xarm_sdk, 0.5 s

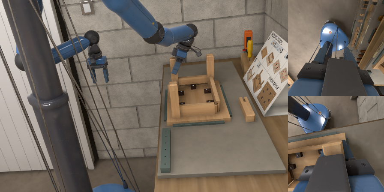R 568 -65 141, -28 32 -90, 76 64 0, 40. L 242 157 166, 0 0 -100, 57 -82 0, 56. Base. Camera -554 -1066 753, 59 67 -44, 70 -70 -13
right.set_servo_cartesian([567.5, -64.5, 140.9, -179.7, -25.3, 130.0])
right.set_gripper_position(362)
left.set_servo_cartesian([241.8, 157.4, 166.5, 180.0, 0.1, 34.6])
left.set_gripper_position(510)
base.move(0.0, 0.0, 0.0)

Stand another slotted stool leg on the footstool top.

right.set_servo_cartesian([568.0, -64.7, 138.6, -179.9, -25.2, 130.0])
right.set_gripper_position(2)
left.set_servo_cartesian([241.4, 157.3, 166.6, 180.0, 0.1, 34.6])
base.move(-0.1, 0.0, 0.0)
